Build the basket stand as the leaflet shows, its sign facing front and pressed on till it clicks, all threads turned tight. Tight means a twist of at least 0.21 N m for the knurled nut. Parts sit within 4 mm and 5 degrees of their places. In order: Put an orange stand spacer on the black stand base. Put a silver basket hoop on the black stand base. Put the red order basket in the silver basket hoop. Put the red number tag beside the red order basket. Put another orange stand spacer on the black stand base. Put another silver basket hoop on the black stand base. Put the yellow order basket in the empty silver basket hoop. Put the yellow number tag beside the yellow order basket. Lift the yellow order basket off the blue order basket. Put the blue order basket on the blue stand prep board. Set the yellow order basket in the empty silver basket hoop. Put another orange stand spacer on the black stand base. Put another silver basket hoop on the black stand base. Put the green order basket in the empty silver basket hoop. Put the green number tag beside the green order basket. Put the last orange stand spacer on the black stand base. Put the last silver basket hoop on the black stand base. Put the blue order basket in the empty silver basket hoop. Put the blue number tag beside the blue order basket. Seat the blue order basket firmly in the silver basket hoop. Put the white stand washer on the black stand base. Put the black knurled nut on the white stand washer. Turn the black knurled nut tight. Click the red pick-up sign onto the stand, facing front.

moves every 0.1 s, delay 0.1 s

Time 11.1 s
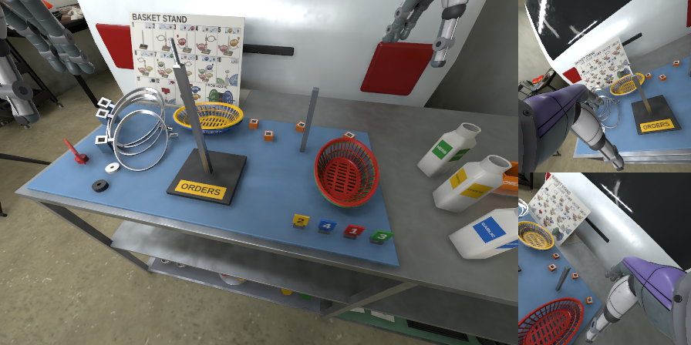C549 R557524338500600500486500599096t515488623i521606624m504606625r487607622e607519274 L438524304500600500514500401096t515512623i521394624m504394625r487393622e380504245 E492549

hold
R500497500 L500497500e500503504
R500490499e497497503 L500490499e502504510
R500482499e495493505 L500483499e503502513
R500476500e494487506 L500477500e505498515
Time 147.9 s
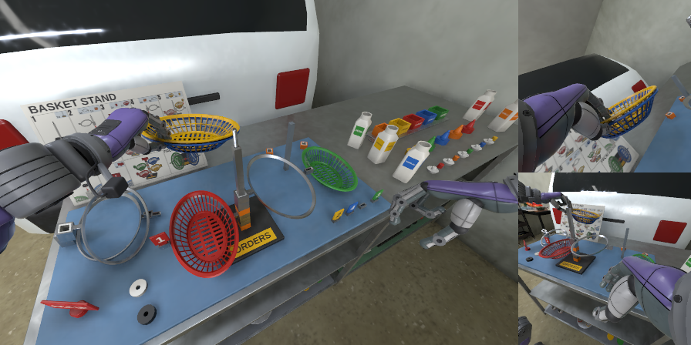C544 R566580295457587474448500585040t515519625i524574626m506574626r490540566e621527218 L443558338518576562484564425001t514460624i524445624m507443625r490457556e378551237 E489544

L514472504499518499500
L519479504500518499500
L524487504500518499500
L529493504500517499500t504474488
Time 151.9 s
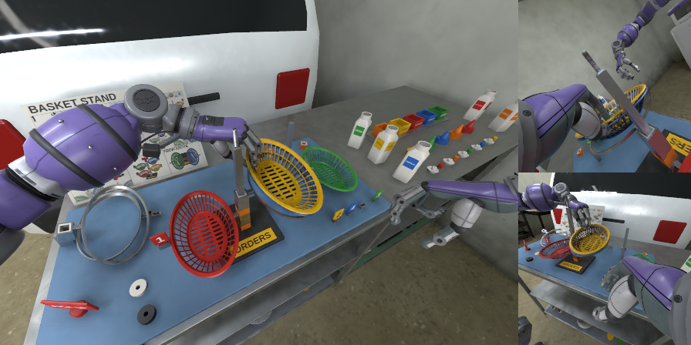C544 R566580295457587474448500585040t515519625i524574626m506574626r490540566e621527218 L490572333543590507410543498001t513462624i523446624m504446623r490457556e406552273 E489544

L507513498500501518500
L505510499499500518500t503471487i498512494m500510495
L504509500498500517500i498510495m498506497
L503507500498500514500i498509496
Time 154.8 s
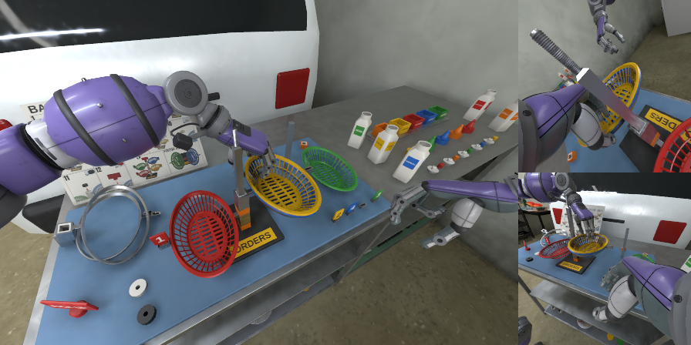C544 R566580295457587474448500585040t515519625i524574626m506574626r490540566e621527218 L492579332505600508400505494034t515480624i523431625m506431625r490458561e412539280 E489544

R497502506502501498500t500508500i500494500m500494500 L500494500t499496500m500499500r500501504
R492506513504502494500t499506500i500493500 L499487499r500501502
R486510522506502490500t499505500i500493500m500494500 L493481499499498500500t500498500
R482512529509503486500t500505500m500494500 L486479500497496500500e492485497
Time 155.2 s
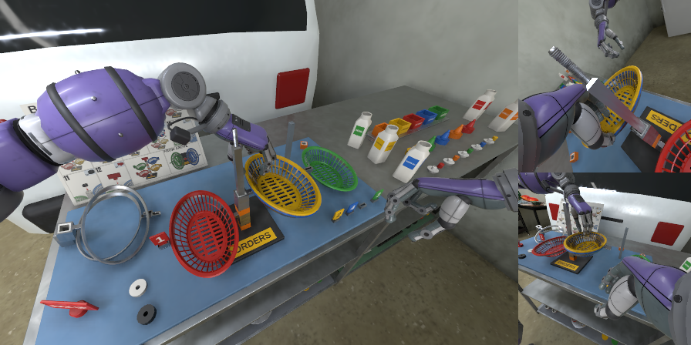C544 R564582299462590478450500586028t515525625i524568626m506569626r490540566e621527220 L491575332505600508400505494031t515477624i523431625m506430625r490460566e412537280 E489544

R479513533511503485500t500503499i500497499m500498499 L474482503493493500500
R478514534511503485500t501510497i499494498m500495498r500500498 L463490504489490500500
R477514534511503485500t500500499i500499500m500499500r500501500 L457495503488488500500
R478514533511503485500t500505499i500497499m500496499r500500499 L456498499488487500500
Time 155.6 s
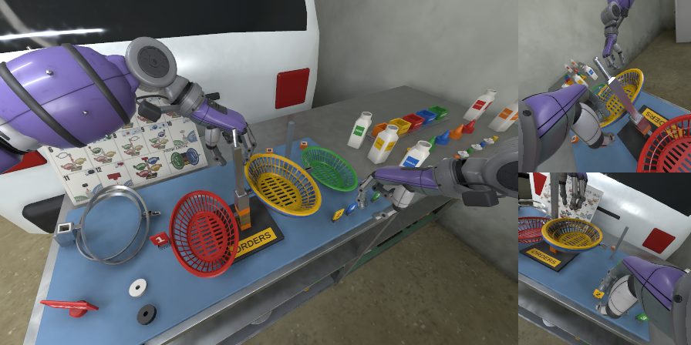C544 R556588313483598493453498588016t515532623i523562625m506564624r490540565e621527236 L478569333504600497402504481031t515476624i523431625m506430625r490460566e407533278 E489544

R484518525509503489500t501508498i500496499m500495499r500501498 L457500491489486499500e475499481
R490524516506502493500t501512497i499494498m499494498r500500497 L458501484491485498500e468499472
R496518507t500496502i500503501m500503501r500500502 L462503476493485497500e465503465
L463505469494484496500e463504458
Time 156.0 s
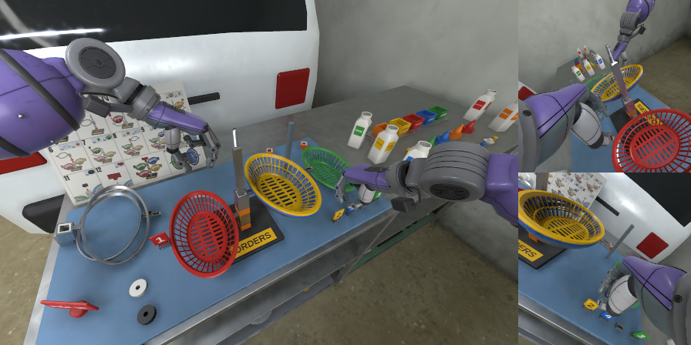C544 R550597323497600503455496589003t516540621i523557624m506558623r490541563e619532252 L460569328509598484408502460031t515476624i523431625m506430625r490460566e396533269 E489544

Rt499490503r500500503 L464506464495483496500e463503450
L464507461495483495500e466501445
Ri500501500 L465507460496483495500e470502439
L465508459496483495500e476501437
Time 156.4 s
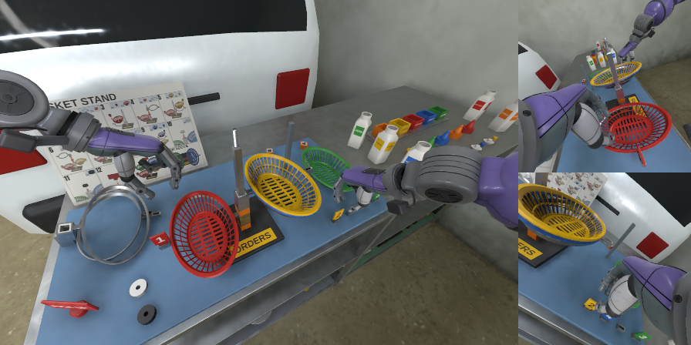C544 R550598323497600504455495589019t515530624i524563625m506564625r490540566e618532253 L445572312520596480422504437031t515476624i523431625m506430625r490460566e379534248 E489544

L465507459496483495500e482495436
L465507459496483495500
R500500500 L465507460496483496500
L465507460496483496500
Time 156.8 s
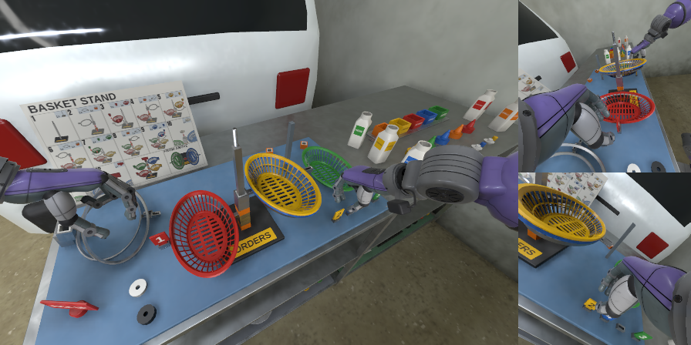C544 R550597323497600504455495589019t515530624i523564625m506564625r490540566e618532253 L430575294532593483442505419031t515476624i523431625m506430625r490460566e371532219 E489544

L465507459496483495500
L465508459496483495500
L465508459495483495500
L466507460496483496500
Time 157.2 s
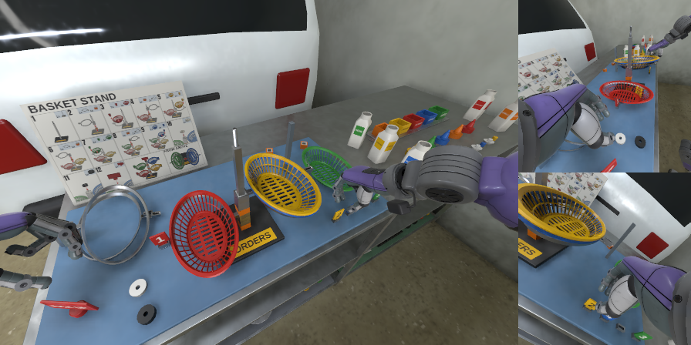C544 R550598323497600504455495589019t515530624i523564625m506564625r490540566e618532253 L415578276543590488465504406031t515476624i523431625m506430625r490460566e373526191 E489544

L472506466497486497500
L478505474497490497500e515496471
L488503486498495498500
hold
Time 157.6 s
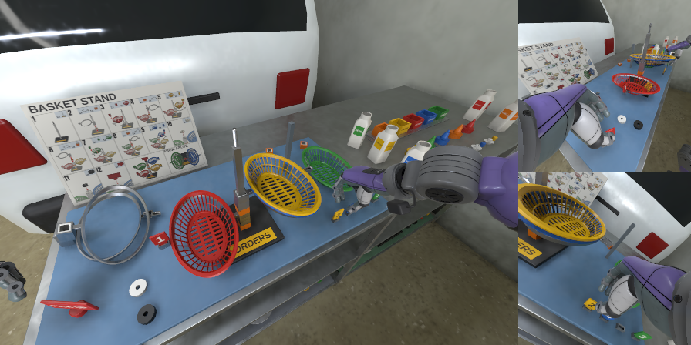C544 R550598324497600504455495589019t515530624i523564625m506564625r490540566e618532253 L404580263549587493484501401031t515476624i523431625m506430625r490460566e381521173 E489544

hold
hold
R500504500501500500500
R500510500
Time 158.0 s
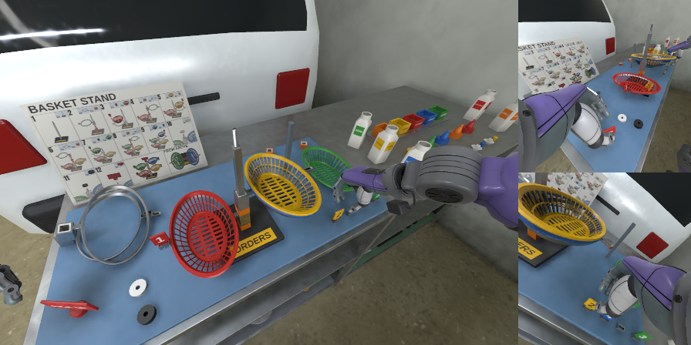C544 R550598323497600504455495589019t515530624i523564625m506564625r490540566e618532253 L404580263549587493484500401031t515476624i523431625m506430625r490460566e382521172 E489544

R500516501
R500519502
R500518501
R500515500 L500500500500499500500
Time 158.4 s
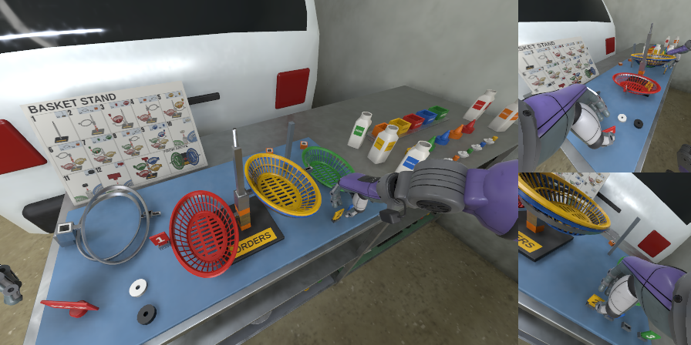C544 R550605324497600505455495589019t515530624i523564625m506564625r490540566e618534255 L404580263549587492484500401031t515476624i523431625m506430625r490460566e382521172 E489544

R500510501
R500506501 L500500500500500500500
R500503500
hold
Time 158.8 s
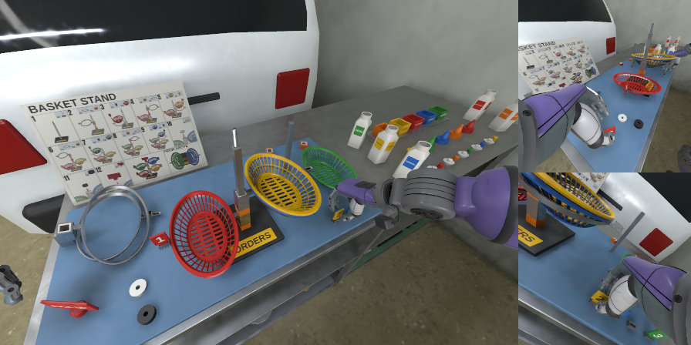C544 R550609324497600505455495589019t515530624i523564625m506564625r490540566e617535256 L404580263549587493485500401031t515476624i523431625m506430625r490460566e382521172 E489544

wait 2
Rt500505500i500496500m500495500
hold
Rt500505500i500496500
Rt500505500i500496500m500495500
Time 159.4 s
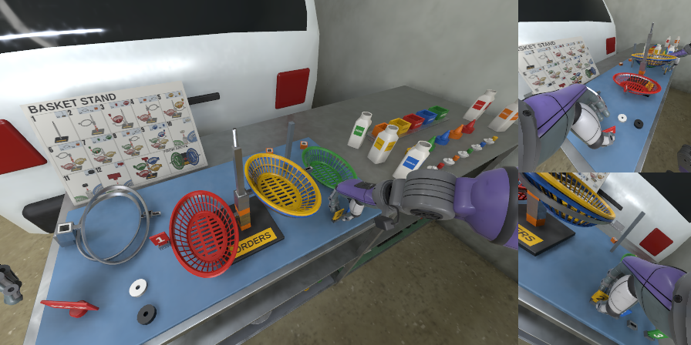C544 R550609324497600505455495589013t515533624i524561625m506561625r490540566e617535256 L404580263549587493485500401031t515476624i523431625m506430625r490460566e382521172 E489544

Rt500504500i500496500m500495500
Rt500504500i500495500m500495500
Rt500505500i500495500m500495500
Rt500505500i500495500m500495500
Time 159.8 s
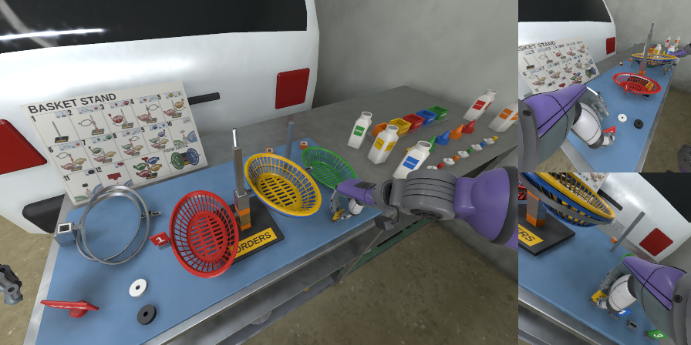C544 R550609324497600505455495589004t515537625i524557625m506556625r490540566e617535256 L404580263549587493485500401031t515476624i523431625m506430625r490460566e382521172 E489544

Rt500502500i500499500m500499500
Rt501509496i499496498m499496497r500500499
Rt502518492i498493496m499493495r500500497
Rt502523490i498490496m499490494
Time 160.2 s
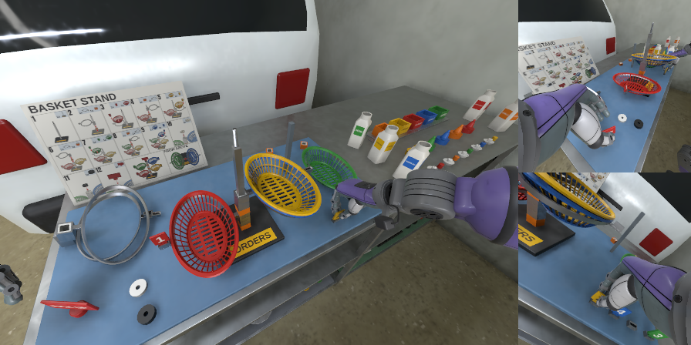C544 R550609324497600505455495589001t515538625i524554626m507554626r490540566e617535256 L404580263549587493485500401031t515476624i523431625m506430625r490460566e382521172 E489544

R500497500t502521491r500500497
R500493500i498490496r500500497
R500487500
R500480500r500500497
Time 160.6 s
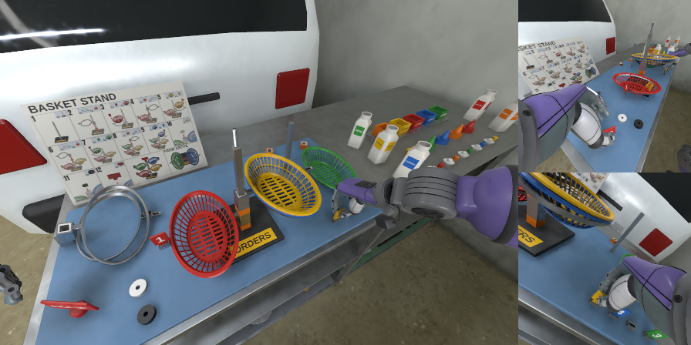C544 R550608324497600505455495589000t516540624i524554625m507553625r490541562e617535256 L404580263549587493485500401031t515476624i523431625m506430625r490460566e382521172 E489544

R500480500
R499485500r500501497
R499490500
R500496500
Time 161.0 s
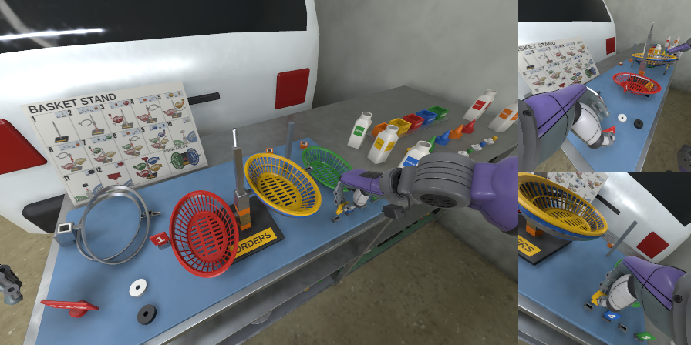C544 R550600324497600505455494589000t516540624i524554625m507553625r490541559e618533254 L404580263549587493485500401031t515476624i523431625m506430625r490460566e382521172 E489544

Rr500501498
hold
hold
R496490505499501502500
R491478509497502504500
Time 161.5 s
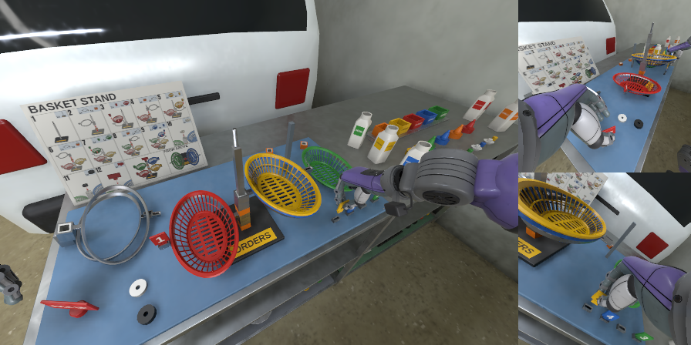C544 R550599324497600505455495589000t516540624i524554625m507553625r490542556e618533254 L404580263549587493485500401031t515476624i523431625m506430625r490460566e382521172 E489544

R485467513494502506500
R481459516492502508500
R478456517493502507500e491495524
R477459517496501504500e488492527
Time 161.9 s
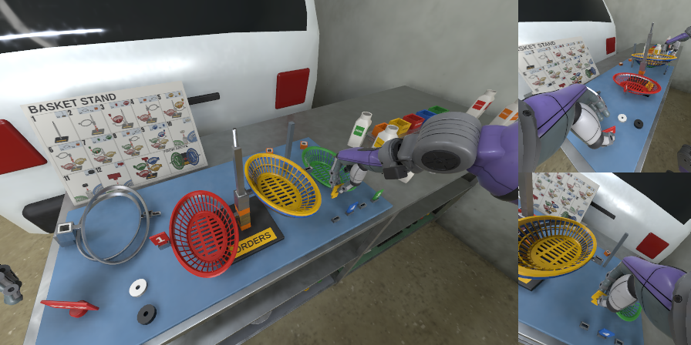C544 R544585329488599497458498591000t515540624i524554625m507553625r490542556e616532259 L404580263549587493485500401031t515476624i523431625m506430625r490460566e382521172 E489544

R473465517501499499500
R471474516505497494500
R474485514507497492500
R479496511506497492500
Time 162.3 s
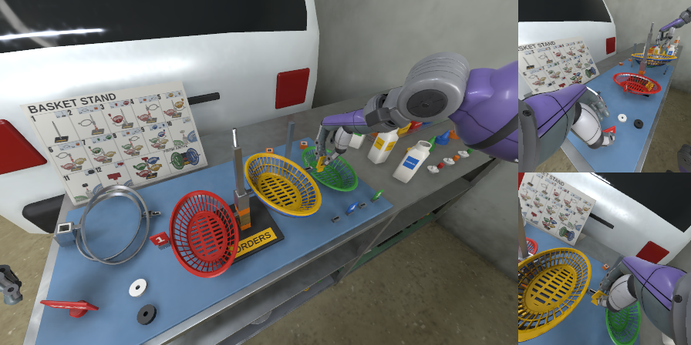C544 R532570337489599497457498590000t515540624i524554625m507553625r490542556e609529272 L404580263549587493485500401031t515476624i523431625m506430625r490460566e382521172 E489544

R489501506504498495500
R497501502
hold
hold
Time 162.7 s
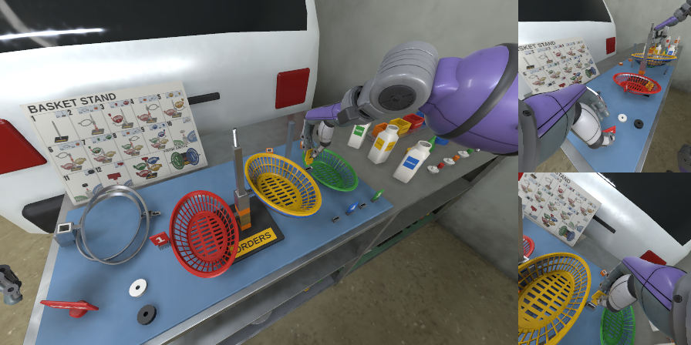C544 R527569340497600503454496589000t515540624i524554625m507553625r490542556e605529279 L404580263549587493485500401031t515476624i523431625m506430625r490460566e382521172 E489544

R500503500
R500505500500499500500
R501508499
R501509499
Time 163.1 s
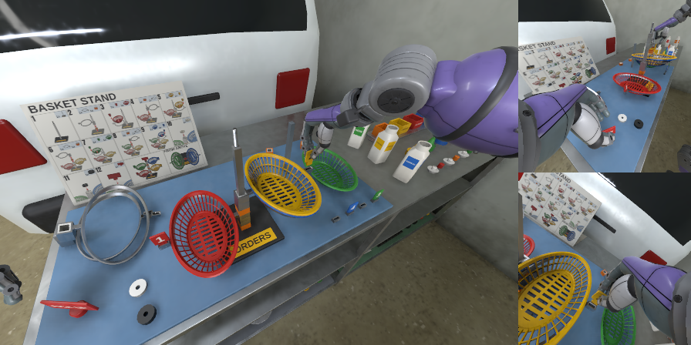C544 R527570340497600503454496589000t515540624i524554625m507553625r490542556e605530279 L404580263549587493485500401031t515476624i523431625m506430625r490460566e382521172 E489544

R500509500
R500509500
R500507500
R500504500
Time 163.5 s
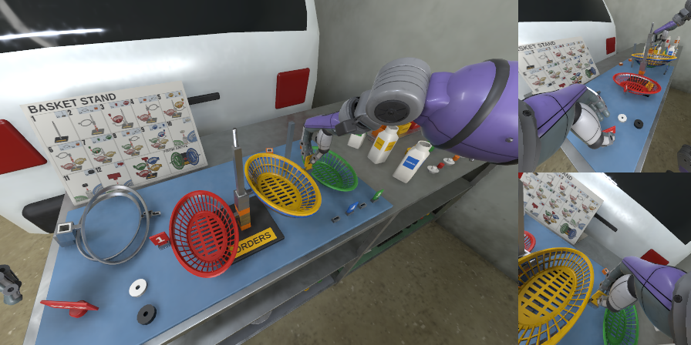C544 R527574340497600503454496589000t515540624i524554625m507553625r490542556e605531278 L404580263549587493485500401031t515476624i523431625m506430625r490460566e382521172 E489544

R500502500
hold
hold
Rt502515494i498493497m499493496r500501499
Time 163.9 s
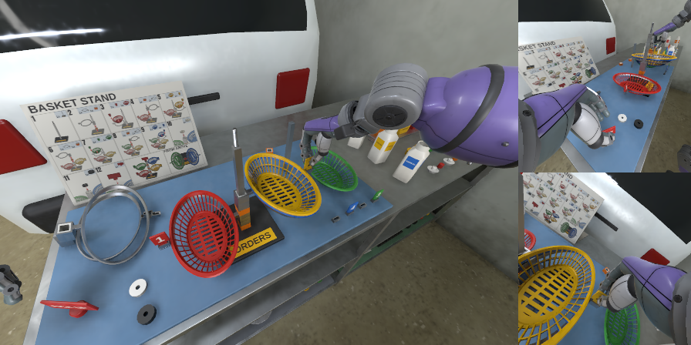C544 R527576340497600503454496589000t515540624i524554625m507553625r490542556e605531278 L404580263549587493485500401031t515476624i523431625m506430625r490460566e382521172 E489544

Rt501505498i499498499m500497499r500501500
Rt500499500i500501500m500501500r500499500
Rt500499500i500501500r500499501
Rt500499500i500502500m500502500
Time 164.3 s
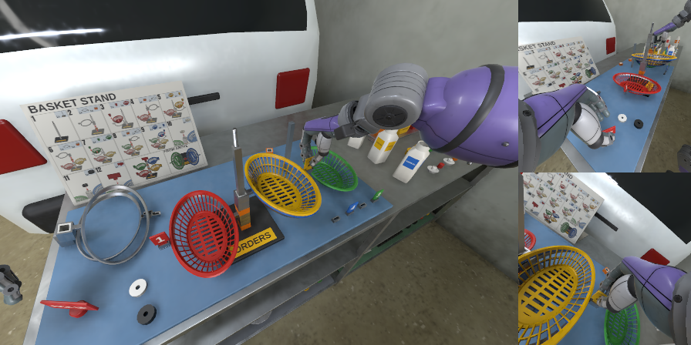C544 R527576340497600503454496588001t516538624i524555625m507554625r490542556e605531278 L404580263549587493485500401031t515476624i523431625m506430625r490460566e382521172 E489544

Rt500498500i500502500m500503500
Rt500495500i500506500m500507500r500500501
Rt500494500i500506500m500507500r500499505
Ri500505500r500499505
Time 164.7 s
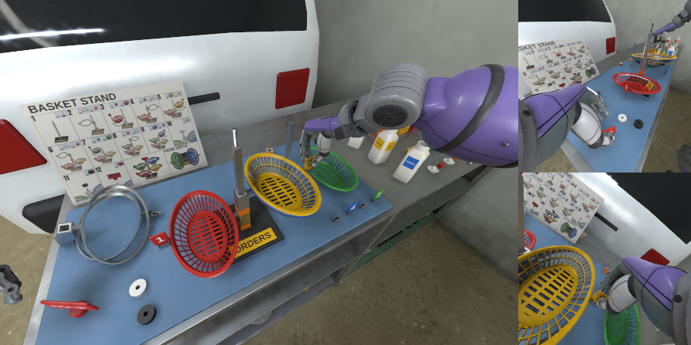C544 R527576340497600503454496588009t515535624i524559625m507559625r490542557e605531278 L404580263549587493485500401031t515476624i523431625m506430625r490460566e382521172 E489544

Rr500499506
Rr500499505
hold
hold
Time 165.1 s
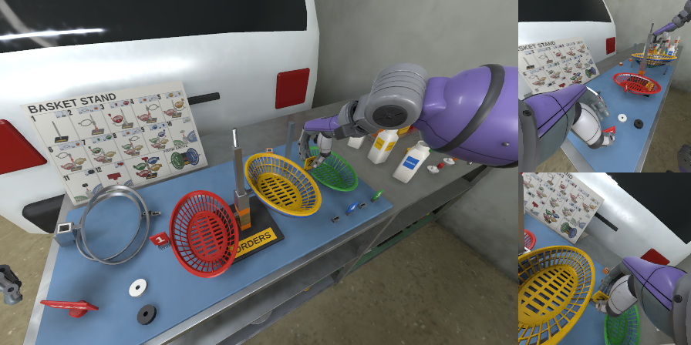C544 R527576340497600503454496588016t515531624i524562625m507563625r490541564e605531278 L404580263549587493485500401031t515476624i523431625m506430625r490460566e382521172 E489544

Rr500500501
R500496500t500497500i500502500m500502500
R500489500
R496481500499498500500
R488475501497496501500
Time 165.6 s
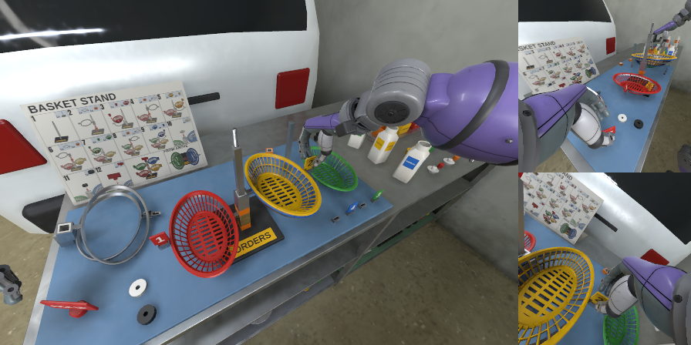C544 R527573340497600503454496588019t515529624i524564625m507564625r490540566e605531278 L404580263549587493485500401031t515476624i523431625m506430625r490460566e382521172 E489544

R476473504495492501500
R464477506491488500500e472488529
R455478507489486500500e461487535
R451479507489485501500e456490534
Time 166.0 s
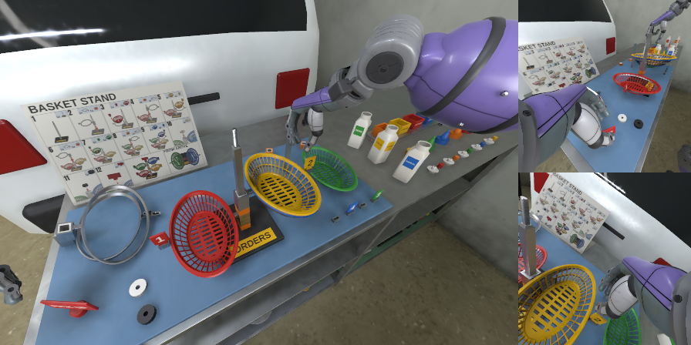C544 R517563341496600494443503582021t515528624i524564625m507565625r490540566e597527287 L404580263549587493485500401031t515476624i523431625m506430625r490460566e382521172 E489544

R453480506489485501500e454491530
R458482506490485501500e455490524
R465484504492485502500e461494518
R475489500494485502500
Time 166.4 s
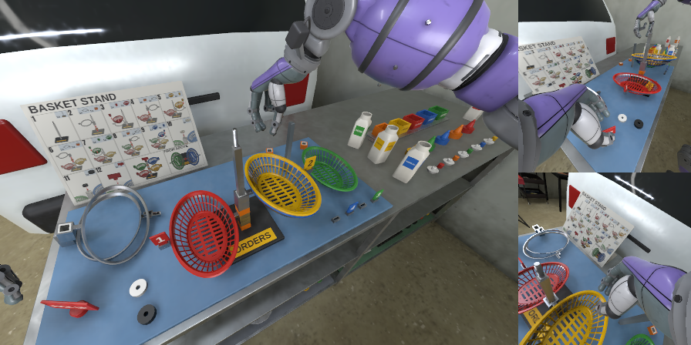C544 R497554343499597476426515566021t515528624i524564625m507565625r490540566e577522300 L404580263549587493485500401031t515476624i523431625m506430625r490460566e382521172 E489544

R488494496497484502500
R499497494499484503500
R511503490501484504500
R522507487503484504500 L500500500
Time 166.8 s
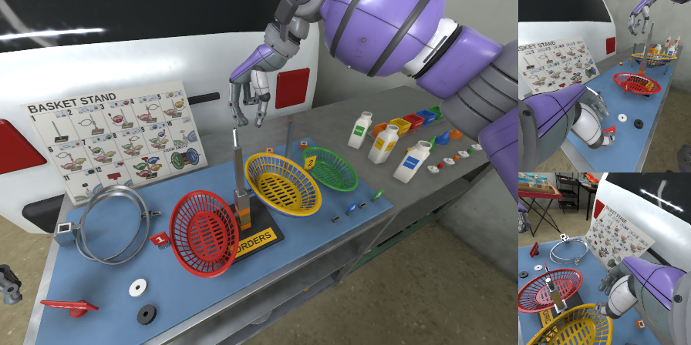C544 R491550342502596471412516545021t515528624i524564625m507565625r490540566e569522304 L404580263549587493485500401031t515476624i523431625m506430625r490460566e382521172 E489544

R531510484504484505500
R537513482505483505500
R541515481506483505500e539514478
R543515480507483506500e539512475
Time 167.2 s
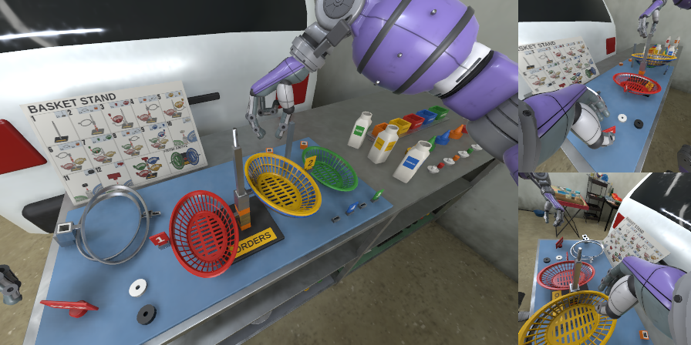C544 R503554335502597478403507522021t515528624i524564625m507565625r490540566e581529299 L403580263549587493485500401031t515476624i523431625m506430625r490460566e382521172 E489544

R542514481507484506500e536511473
R542515481506484505500e533509472
R534518484505486504500
R523525488503491503500
